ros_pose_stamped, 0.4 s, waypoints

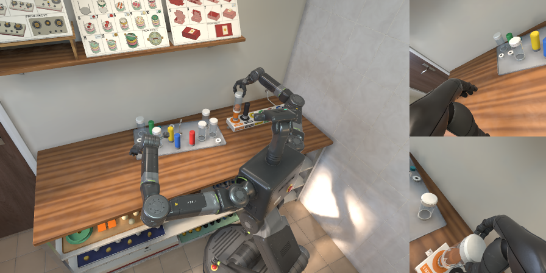R 588 -503 1106, 1 -1 -100, 100 -2 1, 50, tips 15 12 124, 24 78 125, 6 77 125, -10 43 56, -22 42 51. L 511 339 1109, 0 0 -100, -100 0 0, 96, tips 15 12 123, 21 -106 124, 4 -106 125, -13 -107 122, -28 -104 102. Base. Camera -293 749 2064, 51 -53 -68, -70 -72 4
right_pose: {position: {x: 0.5880, y: -0.5032, z: 1.1062}, orientation: {x: 0.714, y: 0.701, z: 0.001, w: 0.006}}
right_gripper: {position: 0.0500}
right_thumb: {thumb_x: 0.0145, thumb_y: 0.0125, thumb_z: 0.1243}
right_index: {index_x: 0.0240, index_y: 0.0777, index_z: 0.1252}
right_middle: {middle_x: 0.0062, middle_y: 0.0774, middle_z: 0.1249}
right_ring: {ring_x: -0.0099, ring_y: 0.0427, ring_z: 0.0561}
right_little: {little_x: -0.0220, little_y: 0.0423, little_z: 0.0508}
left_pose: {position: {x: 0.5106, y: 0.3393, z: 1.1089}, orientation: {x: 0.707, y: -0.707, z: -0.001, w: 0.001}}
left_gripper: {position: 0.0960}
left_thumb: {thumb_x: 0.0151, thumb_y: 0.0120, thumb_z: 0.1231}
left_index: {index_x: 0.0211, index_y: -0.1057, index_z: 0.1242}
left_middle: {middle_x: 0.0040, middle_y: -0.1062, middle_z: 0.1253}
left_ring: {ring_x: -0.0125, ring_y: -0.1069, ring_z: 0.1215}
left_little: {little_x: -0.0281, little_y: -0.1044, little_z: 0.1022}
base: {forward: 0.0000, left: 0.0000, turn_left: 0.000}

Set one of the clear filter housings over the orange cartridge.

right_pose: {position: {x: 0.5880, y: -0.5032, z: 1.0562}, orientation: {x: 0.508, y: 0.861, z: 0.005, w: 0.008}}
right_gripper: {position: 0.0355}
right_thumb: {thumb_x: 0.0169, thumb_y: 0.0427, thumb_z: 0.1182}
right_index: {index_x: 0.0220, index_y: 0.0614, index_z: 0.1223}
right_middle: {middle_x: 0.0061, middle_y: 0.0631, middle_z: 0.1210}
right_ring: {ring_x: -0.0100, ring_y: 0.0426, ring_z: 0.0560}
right_little: {little_x: -0.0216, little_y: 0.0423, little_z: 0.0507}
left_pose: {position: {x: 0.5106, y: 0.3393, z: 1.1089}, orientation: {x: 0.707, y: -0.707, z: 0.000, w: 0.000}}
base: {forward: 0.0000, left: 0.0002, turn_left: 0.000}
